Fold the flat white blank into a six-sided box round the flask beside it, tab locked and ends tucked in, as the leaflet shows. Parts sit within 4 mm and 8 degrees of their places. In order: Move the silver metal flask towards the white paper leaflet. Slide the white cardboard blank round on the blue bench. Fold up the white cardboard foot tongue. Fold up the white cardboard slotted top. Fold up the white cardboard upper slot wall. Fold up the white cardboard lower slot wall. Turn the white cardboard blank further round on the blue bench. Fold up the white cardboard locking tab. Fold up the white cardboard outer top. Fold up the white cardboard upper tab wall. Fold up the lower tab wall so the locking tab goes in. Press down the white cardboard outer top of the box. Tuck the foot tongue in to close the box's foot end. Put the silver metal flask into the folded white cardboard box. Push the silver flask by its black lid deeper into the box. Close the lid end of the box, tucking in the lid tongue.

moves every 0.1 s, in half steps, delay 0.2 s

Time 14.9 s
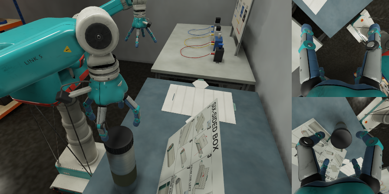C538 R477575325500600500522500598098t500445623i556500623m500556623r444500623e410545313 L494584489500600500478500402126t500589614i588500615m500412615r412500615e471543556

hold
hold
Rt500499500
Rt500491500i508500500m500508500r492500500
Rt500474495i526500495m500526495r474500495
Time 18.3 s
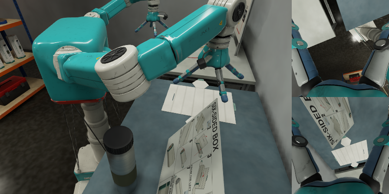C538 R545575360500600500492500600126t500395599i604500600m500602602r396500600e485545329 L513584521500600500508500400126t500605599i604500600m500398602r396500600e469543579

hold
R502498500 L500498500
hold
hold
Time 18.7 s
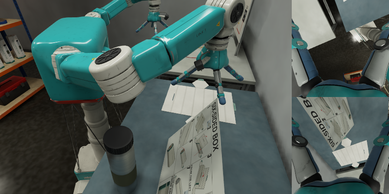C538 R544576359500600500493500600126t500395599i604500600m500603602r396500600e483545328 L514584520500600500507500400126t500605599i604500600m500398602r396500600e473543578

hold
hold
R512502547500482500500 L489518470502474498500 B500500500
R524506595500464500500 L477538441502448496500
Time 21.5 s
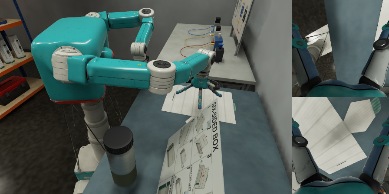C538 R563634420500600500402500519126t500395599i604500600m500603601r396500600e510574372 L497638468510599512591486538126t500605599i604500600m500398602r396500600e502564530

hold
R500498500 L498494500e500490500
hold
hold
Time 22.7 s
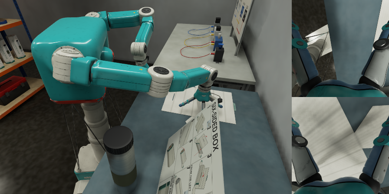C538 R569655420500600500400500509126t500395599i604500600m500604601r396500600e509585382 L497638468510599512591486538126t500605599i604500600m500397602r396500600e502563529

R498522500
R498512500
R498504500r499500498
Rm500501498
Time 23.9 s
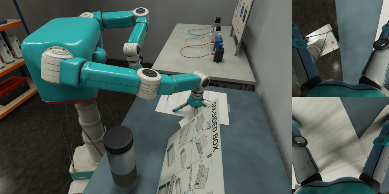C538 R558660418500600501400500510126t500395599i605500600m500604600r395500600e498589386 L485638467510599512592486537126t500605599i604500600m500397602r396500600e493563528

Ri502500497m500502497r498500497 B449499495
B458500494
B470500494
B485499497
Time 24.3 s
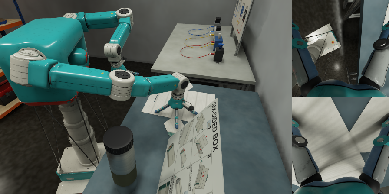C538 R534661416500600501401500510126t500395599i605500599m500605599r395500599e475589384 L462638465511599512592486537126t500605599i604500600m500397602r396500600e471563527

hold
hold
hold
hold
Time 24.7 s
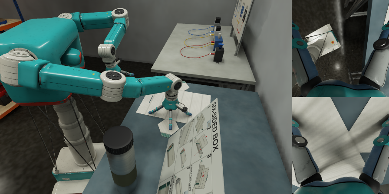C538 R529661415500600501401500511126t500395599i605500599m500605599r395500599e467589383 L458638465510599512592486536126t500605599i604500600m500397601r396500600e464563526

hold
hold
R483502513500512498500 B500500500
R461504526500526498500
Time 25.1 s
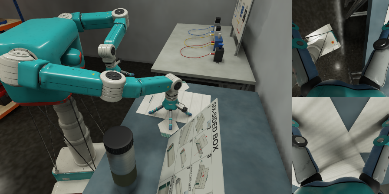C538 R529661415500600501401500511126t500395599i605500599m500605599r395500599e467589383 L458638465510599512592486536126t500605599i604500600m500397601r396500600e464563525

R438506545500540498500
R427506557500550500500
R423506568500556500500i502500497
R421506574502558498500
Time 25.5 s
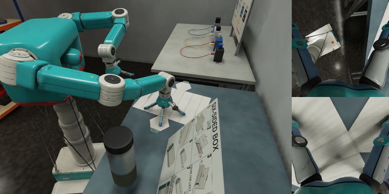C538 R520661422501600500405500532126t500395599i605500599m500605599r395500599e466589378 L457638465510599512592486536126t500605599i604500600m500397601r396500600e464563525

R425506576500558498500
R432506577500558500500e497510532
R436506581500558500500
R440506581500556498500
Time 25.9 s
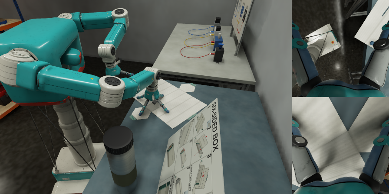C538 R505661437500600500426500568126t500395599i605500599m500605599r395500599e466591378 L457638465510599512592486536126t500605599i604500600m500397601r396500600e464563525

R453506566500546498500
R468506550500534498500r497500497
R483506527500520500500
R492504508500508500500
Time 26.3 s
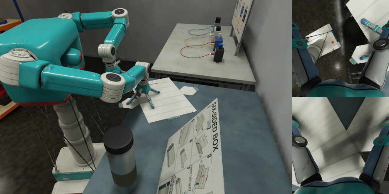C538 R495661452501600500455500589126t500395599i605500599m500605599r395500599e465593387 L457638465510599512592486536126t500605599i604500600m500397601r396500600e464563525

Rr496500495
R496506500r496500494
hold
Rr496500494
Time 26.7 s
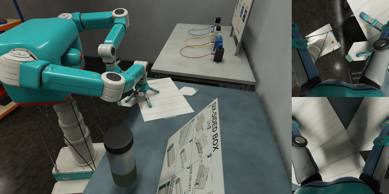C538 R494661455501600501459500591126t500395599i605500599m500605599r396500600e465594390 L457638465510599512592486536126t500605599i604500600m500397601r396500600e464563525

hold
hold
L487522519500502498500
Rm500501498r496500494 L474548535502504494500
L470556541502506494500
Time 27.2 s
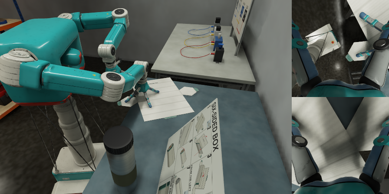C538 R494661455501600501459500591126t500395599i605500599m500605599r395500599e465594390 L457638465511599512592486536126t500605599i604500600m500396601r396500600e464563525

L470556539502506494500
L470558539502504494500
L472558535500504494500
L483564521500504496500
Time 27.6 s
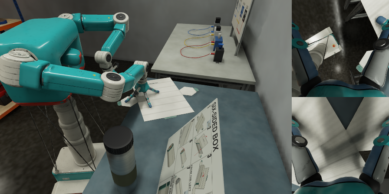C538 R494661455501600501459500591126t500395599i605500599m500605599r395500599e465594390 L451651474516598513593481532126t500605599i604500600m500396601r396500600e464570529

Rt500500501 L496564502e495544488
L507542476e499530468
L512512459e502512462
L509488470
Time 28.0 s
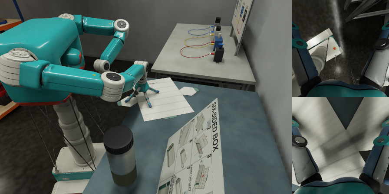C538 R494661455501600501459500591126t500395600i605500599m500605599r395500599e465594390 L448665477518597513593479530126t500605599i604500600m500396600r396500600e463580530

L503476488
Rt500499498r497500495 L500474498498500502500
R496506500r498500498 L500476500498500504500
Rt500498497r499500498 L504478502498500504500r498500497
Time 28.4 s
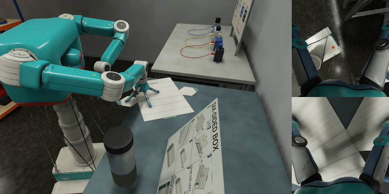C538 R494661455501600500459500591126t500396601i605500599m500605599r395500599e465594390 L450663471518598513593479530126t500605599i604500600m500396600r396500601e463580525

Rt500497495r499500498 L508480502498500504500r497500496
Rm500501499 L512484503498500506500
Rt500497495 L514486503498498506500r496500495
L516490503498498506500r496500495
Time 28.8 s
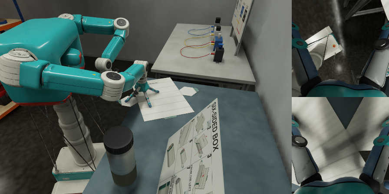C538 R494661455501600500459501591126t500396600i605500599m500605599r396500600e465593390 L451659471515598511594483530126t500605599i604500600m500396600r397500601e463577527

Rt500497495r498500497 L514494503496500504500r496500495
L508496502498500502500r496500495
Rt500497495m500502497 Lr496500494
Rr497500496 L488494499
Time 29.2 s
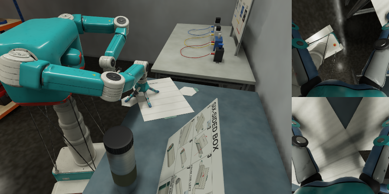C538 R494660455501600501459500591126t500396600i605500599m500604600r396500600e465594390 L454658472511599510594487530126t500605599i604500600m500396600r396500601e463575530

Rt500497495 L476488499r495500494
Rt500497495 L474474509r496500494
L483460527500502500500r498500498
L511460560500514498500r499500498e489456561
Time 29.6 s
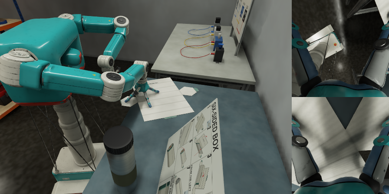C538 R493661455501600501459500591126t500395599i605500599m500605599r395500599e465594390 L451656472511599510594487530126t500605599i604500600m500396600r396500600e463575530

Rt500497495r497500496 L536468590500526498500e476444595
L547472604500530496500
Rt500497495 L549472606500532496500r498500498
L557476599500532496500
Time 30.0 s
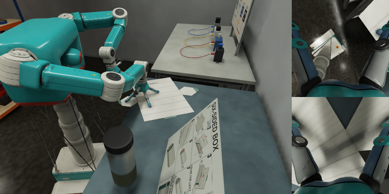C538 R493661455501600501459500591126t500395599i605500599m500605599r395500599e465594390 L455648487514599508597485518126t500605599i604500600m500396600r397500601e461566543

L567486595500532496500e442460583
L578496590502532496500
L584504582502532494500
Rr496500495 L584508580500532494500
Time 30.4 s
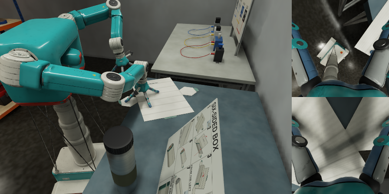C538 R493661455501600501459500591126t500395599i605500599m500605599r395500600e465594390 L469644509519598504598482494126t500605599i604500600m500396600r396500600e448556566

L582506576500530496500
L550502546500520496500
Rr496500494 L517498515
Rr495500493
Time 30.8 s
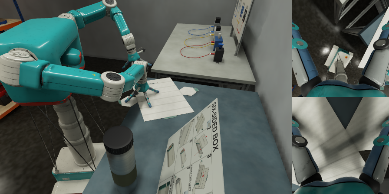C538 R493661455501600501459500591126t500395599i605500599m500605599r396500600e465594390 L486646526522598500594479473126t500605599i604500600m500396600r396500600e440555575

L498498498502500500500
L498498498
hold
hold
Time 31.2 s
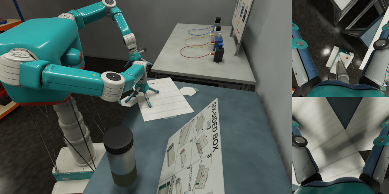C538 R493661455501600501459500591126t500395599i605500599m500605599r395500599e465594390 L487646526523597500593478471126t500605599i604500600m500396600r396500600e440555575

Rt500498496 L491534516
L483572527e502536504
Rr495500493 L490588506
L503578474
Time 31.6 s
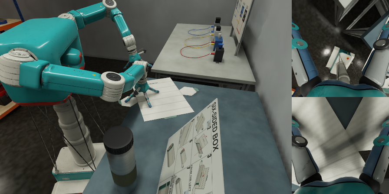C538 R493661455501600501459500591126t500395599i605500599m500605599r395500599e465594390 L485652528523597501593478471126t500605599i604500600m500396600r396500600e440556576

L508546458500498500500
L508514458
L505490474500500500500
Rt500497495 L500478490
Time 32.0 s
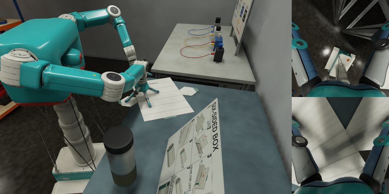C538 R493661455501600501459500591126t500395599i605500599m500605599r395500599e465594390 L486665523523597501593479471126t500605599i604500600m500396600r396500600e445567571

Rr495500492 L500470498502500506500
L500468498502500510500
L502470494505500512500
Re498504504 L502470492505500514500r497500497e513476481
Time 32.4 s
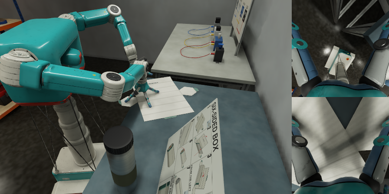C538 R493661455501600501459500591126t500395599i605500599m500605599r395500599e465594390 L486661521520598502594482471126t500605599i604500600m500396600r397500601e447565569

Rr495500492 L503472488503500514500r496500496
L503474484503500514500r496500495
L503476482505498514500r494500492
L503480480505498512500r493500491
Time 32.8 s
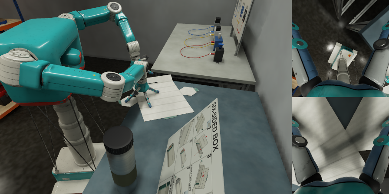C538 R493661455501600501459499591126t500395599i605500599m500605599r395500599e465594390 L487656519510599505595492470126t500605599i604500600m500396600r400500604e449561566

L503484478502500508500r495500492
Rr495500492 L505486476r494500492
Rr495500492 L505488474r493500491
Rt500498496r495500492 L505492474r493500490
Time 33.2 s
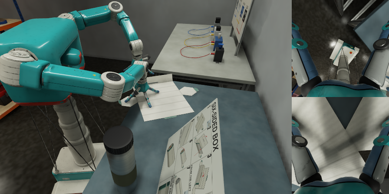C538 R493661455501600501459500591126t500395599i605500599m500605599r395500599e465594390 L487652515503600508595500470126t500605599i604500600m500396600r397500602e452560561

Rr495500492 L505498476r494500491
Rr495500492 L505502478r494500491
Rr495500492 L503504478r494500491
Rr495500492 L503504480
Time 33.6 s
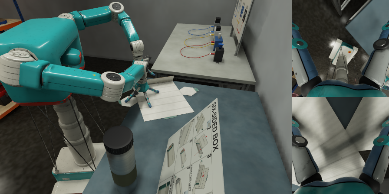C538 R493661455501600501460500591126t500395599i605500599m500605599r395500599e465594390 L489651509503600507595500470126t500605599i604500600m500396600r395500599e454560557

Rr495500492 L501504488
Rr495500492 L500500498r494500491
Rr495500492 L497492516
Rr495500492 L492486532
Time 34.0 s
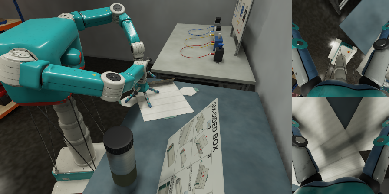C538 R493661455501600501459500591126t500395599i605500599m500605599r395500599e465594390 L489653506503600507596500470126t500605599i604500600m500396600r395500599e456561554

Rr495500492 L490490541
Rr495500491 L490498543e483490527
L490512545r494500491e483498527
L490520541r498500497e483506527
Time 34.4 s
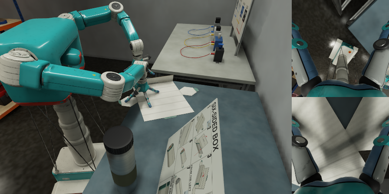C538 R493661455501600501460500591126t500395599i605500599m500605599r395500599e465594390 L488651513503600507596499470126t500605599i604500600m500396600r395500599e453560559

Rt500497495 L491514526r499500499e491504514
Ri503500496 Le496502506
Lr499500499
Rr495500491
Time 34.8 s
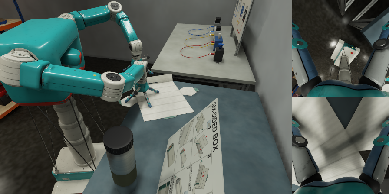C538 R493661455501600501460500591126t500395599i605500599m500605599r395500599e465594390 L486654520503600507596500470126t500605599i604500600m500396600r396500600e450560564

Rr495500491 L500500500
Rr495500491
Rr494500491
hold
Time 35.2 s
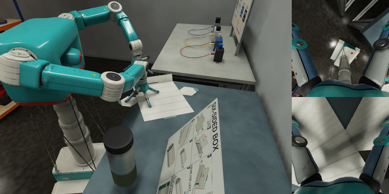C538 R493661455501600501460499591126t500395599i605500599m500605599r395500599e465594390 L486654520503600507596500471126t500605599i604500600m500396600r396500600e450560564

R498500498 L498498500498500498500
R498474498 L500504498496500492500
R492448494500498500500t500498496 L500510496495500484500
R471454479500480502500t500498497i502500497m500501498r498500496 L500512494495500480500
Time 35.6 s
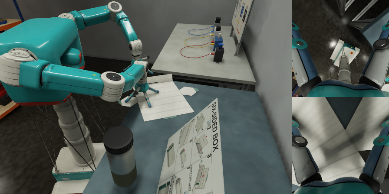C538 R493660455500600501460500591126t500395599i605500599m500605599r395500599e465594390 L486655520504600506596498471126t500605599i604500600m500396600r396500600e450560564

R444480463498458508500t500499499i501500499r499500499 L500512494495500480500
R434494455498448510500m500502498 L500514492495500484500
R434496455498448510500r499500499e502496448 L499518488495500488500
R434496453498448510500e500494450 L501520484e508516490
